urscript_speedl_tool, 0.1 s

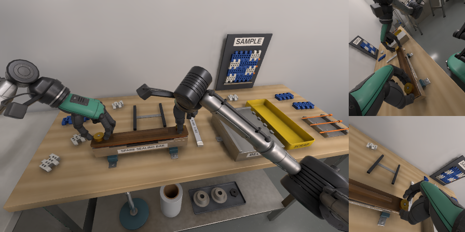R 28 345 381, 0 100 0, 3 0 100, 30, tips 15 24 124, 24 69 125, 6 69 125, -10 40 66, -21 39 60. L -218 349 332, 0 100 0, -97 0 -23, 31, tips 15 -23 124, 24 -69 126, 6 -69 125, -10 -40 66, -21 -39 60. Base. Head -12 31. Camera 1298, 2 63 78, 100 -3 0

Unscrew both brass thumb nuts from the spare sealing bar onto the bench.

speedl(in_tool([0.000, 0.000, 0.000, 0.00, 0.00, 0.00]), a=5) # right
rq_move(196) # right
set_thumb([0.000, 0.012, 0.000]) # right
set_index([0.000, -0.017, 0.000]) # right
set_middle([0.000, -0.017, 0.000]) # right
set_ring([0.000, 0.000, 0.000]) # right
set_little([0.000, 0.000, 0.000]) # right
speedl(in_tool([0.000, 0.000, 0.000, 0.00, 0.00, 0.00]), a=5) # left
rq_move(194) # left
set_thumb([0.000, -0.012, 0.000]) # left
set_index([0.000, 0.017, 0.000]) # left
set_middle([0.000, 0.017, 0.000]) # left
set_ring([0.000, 0.000, 0.000]) # left
set_little([0.000, 0.000, 0.000]) # left
set_base([0.000, 0.000, 0.00])
set_head([0.00, 0.00])
